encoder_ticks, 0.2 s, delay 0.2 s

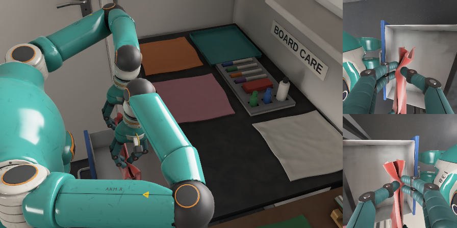R joints 113 54 -63 128 113 -94 -80, 314 -70 893, -23 0 -97, -97 -2 23, 2, tips 0 -9 143, 12 10 146, -12 10 145. L joints 114 58 -65 129 -66 92 98, 316 84 894, -24 0 -97, 97 1 -24, 3, tips 0 9 143, 12 -11 146, -12 -11 146. Torso joints 357. Base. Camera 263 -681 1622, 21 70 -68, 96 -29 -1
3333,2667,1335,3502,3332,975,1134,2,0,-9,143,12,10,146,-12,10,145,3349,2713,1309,3512,1302,3097,3165,3,0,9,143,12,-11,146,-12,-11,146,357,0,0,2048

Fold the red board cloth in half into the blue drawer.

3276,2661,1294,3508,3322,1016,1118,0,0,7,134,12,-5,138,-12,-3,139,3285,2701,1277,3519,1288,3070,3157,0,0,-7,135,12,4,139,-12,4,139,355,0,0,2048
